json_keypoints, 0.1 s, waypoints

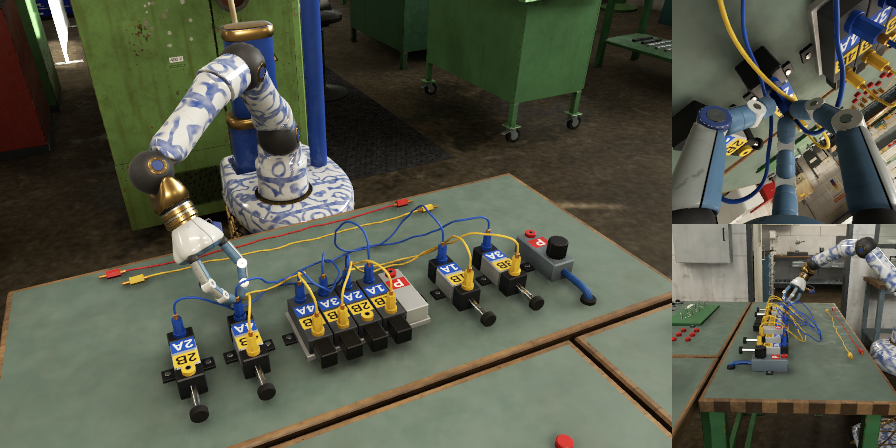R 612 -265 90, 54 31 -78, 66 42 62, 11, tips 0 -17 147, 11 9 146, -6 6 142. Base. Camera 1383 -368 701, -79 31 -53, 39 92 -3
{"arm": {"points": [547.3, -302.3, 183.4, 602.2, -271.8, 80.0, 622.6, -258.8, 99.3], "thumb": [0.0, -17.2, 146.6], "index": [11.4, 8.7, 145.6], "middle": [-6.2, 6.3, 142.4]}, "base": [0.0, 0.0, 0.000]}

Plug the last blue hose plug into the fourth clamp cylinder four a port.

{"arm": {"points": [547.0, -302.9, 157.7, 604.5, -269.8, 57.2, 617.8, -261.5, 69.6], "thumb": [0.0, -17.3, 146.6], "index": [1.4, 1.5, 140.7], "middle": [4.0, -0.4, 137.2]}, "base": [-0.1, -0.1, 0.000]}
